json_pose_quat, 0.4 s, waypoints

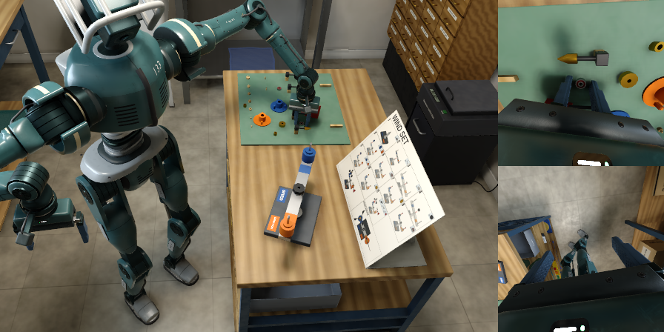R 258 -387 300, 0 -1 -100, -62 -78 1, 110. L 273 605 20, 2 0 -100, -88 -47 -2, 33. Base. Camera 931 -548 1182, -42 53 -74, 76 65 4
{"right": {"position": [0.258, -0.387, 0.300], "rotation": [0.004, 0.944, -0.330, 0.003], "gripper": 0.110}, "left": {"position": [0.273, 0.605, 0.020], "rotation": [0.006, -0.858, 0.514, -0.006], "gripper": 0.033}, "base": [0.000, 0.000, 0.000]}

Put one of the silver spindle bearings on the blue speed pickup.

{"right": {"position": [0.258, -0.386, 0.300]}, "left": {"gripper": 0.000}}
